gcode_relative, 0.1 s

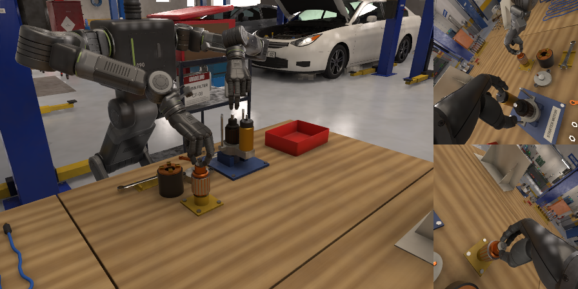R 568 -209 937, 7 -3 -100, 97 22 6, 15, tips 13 32 124, 23 63 126, 6 61 124, -10 43 56, -22 42 51. L 463 48 1027, 0 0 -100, -72 69 0, 64, tips 15 -8 124, 23 -86 126, 6 -87 125, -10 -40 66, -21 -39 59. Base. Camera 1147 -740 1312, -64 66 -39, 72 69 -2

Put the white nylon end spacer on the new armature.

T1 G91 G1 X0.0 Y0.0 Z0.0 A0.0 B0.0 C0.0 S14.9
T1 M100 (thumb) -1.0 -3.0 0.0
T1 M100 (index) 0.2 2.9 0.0
T1 M100 (middle) 0.0 2.1 0.0
T2 G91 G1 X0.0 Y0.0 Z0.0 A0.0 B0.0 C0.0 S64.1
